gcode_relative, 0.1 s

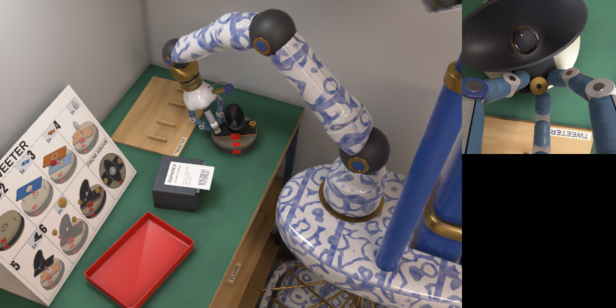R 474 -98 880, -37 -8 -93, 27 94 -19, 21, tips 0 -20 146, 18 9 146, -10 11 144. Base. Camera 27 888 1946, 25 -63 -74, -92 -39 1

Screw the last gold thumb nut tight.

G91 G1 X-0.2 Y0.2 Z0.5 A0.1 B0.1 C7.1 S20.9
